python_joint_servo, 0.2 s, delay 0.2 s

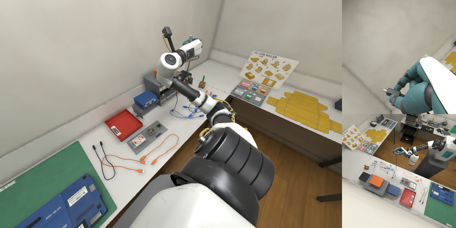R joints 15 56 112 -41 -104 140, 368 -603 575, 61 -80 -3, -77 -60 21, 1, tips 17 36 124, 16 58 125, 7 46 62, -10 44 55, -22 42 51. Torso joints 447. Base. Head -50 48. Camera 42 -66 748, 43 -51 -75, -77 -64 0
arm.servo_j([0.266, 0.984, 1.948, -0.709, -1.817, 2.449])
arm.gripper.move(0.001)
arm.move_thumb(0.017, 0.036, 0.124)
arm.move_index(0.016, 0.058, 0.125)
arm.move_middle(0.007, 0.046, 0.062)
arm.move_ring(-0.010, 0.044, 0.055)
arm.move_little(-0.022, 0.042, 0.051)
torso.move(0.447)
base.move(0.000, 0.000, 0.000)
head.move(-0.871, 0.838)

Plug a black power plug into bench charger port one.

arm.servo_j([0.388, 0.980, 1.925, -0.706, -1.766, 2.364])
arm.gripper.move(0.000)
arm.move_thumb(0.017, 0.048, 0.120)
arm.move_index(0.018, 0.046, 0.121)
arm.move_little(-0.021, 0.042, 0.051)
head.move(-0.868, 0.839)
